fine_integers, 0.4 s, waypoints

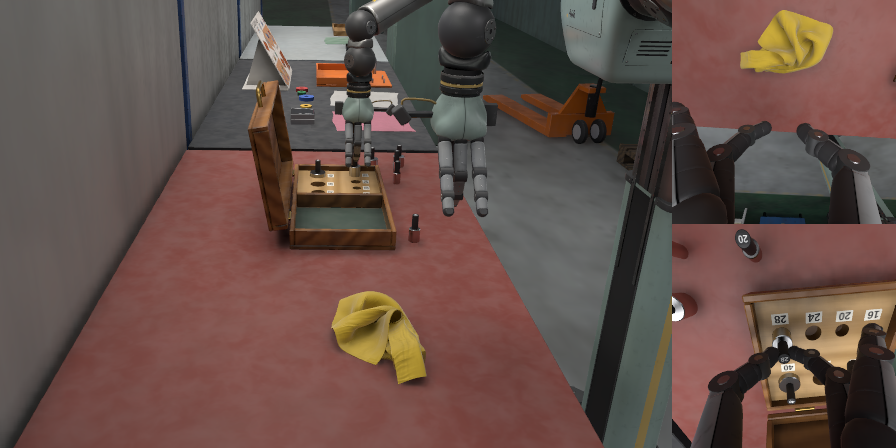R 549 -296 88, 1 5 -100, 0 100 5, 7, tips 0 -14 144, 23 88 141, 0 11 147, -23 81 144. L 450 419 258, 0 0 -100, 0 -100 0, 28, tips 0 24 145, 23 -101 131, 0 -22 147, -23 -101 131. Base. Camera 654 1370 611, -3 -92 -40, -100 2 2
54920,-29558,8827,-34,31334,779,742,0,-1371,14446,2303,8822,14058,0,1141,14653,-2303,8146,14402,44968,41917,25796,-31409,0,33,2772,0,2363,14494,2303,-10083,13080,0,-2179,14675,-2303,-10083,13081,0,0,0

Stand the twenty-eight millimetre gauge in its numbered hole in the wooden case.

54870,-29567,7263,-33,31333,783,0,0,-621,14196,2303,8874,14045,0,-59,14154,-2303,8109,14421,44959,41924,25795,-31402,1,29,2798,0,2318,14491,2303,-10252,12913,0,-2216,14684,-2303,-10251,12913,2,-23,-3
